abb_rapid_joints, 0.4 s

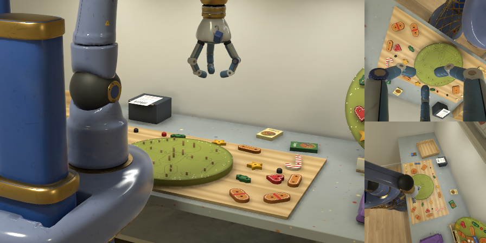R joints 6 0 -19 115 -1 64 -114, 373 -146 300, 0 -1 -100, 0 100 -1, 40, tips 0 -28 133, 24 14 133, -24 14 133. Torso joints 540. Base. Camera -1008 -715 650, 86 41 -30, 43 -90 2
MoveAbsJ [5.9,0.0,-18.6,115.4,-0.8,64.1,-114.2], vmax, fine, tool0;
g_MoveTo 40.4;
Set_thumb [0.0,-28.4,132.6];
Set_index [24.4,14.0,132.7];
Set_middle [-24.4,14.0,132.7];
Set_torso [540.1];
Set_base [0.0,0.0,0.0];

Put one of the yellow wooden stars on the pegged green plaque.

MoveAbsJ [10.7,13.6,-13.9,108.3,-1.0,57.5,-115.5], vmax, fine, tool0;
g_MoveTo 40.7;
Set_thumb [0.0,-28.2,132.6];
Set_index [24.7,14.1,132.8];
Set_middle [-24.7,14.0,132.8];
